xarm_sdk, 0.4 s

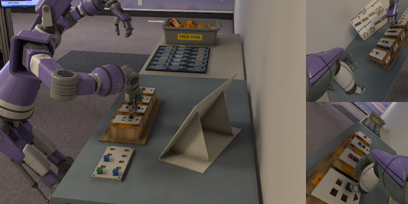R 461 -185 109, 1 0 -100, 25 97 0, 26, tips 15 26 124, 24 68 125, 6 68 125, -10 41 66. L 426 358 316, 0 0 -100, -77 64 0, 48, tips 15 -15 125, 24 -78 125, 6 -79 125, -10 -40 67. Base. Camera 441 -1828 843, 6 92 -39, 100 -7 0
right.set_servo_cartesian([461.3, -185.4, 108.5, -180.0, 0.6, 165.7])
right.set_gripper_position(232)
right.move_thumb(15.1, 26.4, 124.1)
right.move_index(23.7, 67.6, 125.1)
right.move_middle(6.3, 67.7, 125.4)
right.move_ring(-9.9, 40.6, 65.6)
left.set_servo_cartesian([425.9, 358.2, 316.4, 179.9, 0.0, -129.9])
left.set_gripper_position(428)
left.move_thumb(14.6, -15.1, 124.7)
left.move_index(23.7, -78.4, 125.3)
left.move_middle(6.2, -78.6, 125.2)
left.move_ring(-10.0, -40.1, 66.6)
base.move(0.0, 0.0, 0.0)

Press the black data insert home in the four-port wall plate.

right.set_servo_cartesian([460.2, -185.3, 96.5, -180.2, 0.5, 165.7])
right.set_gripper_position(233)
right.move_index(23.7, 66.7, 125.1)
right.move_middle(6.3, 67.8, 125.4)
right.move_ring(-9.9, 40.5, 65.1)
left.set_servo_cartesian([425.2, 357.8, 316.9, 180.0, 0.0, -130.0])
left.set_gripper_position(429)
left.move_thumb(14.5, -15.2, 124.7)
left.move_index(23.8, -78.6, 125.2)
left.move_ring(-10.0, -40.1, 66.7)
base.move(0.0, -0.1, 0.0)
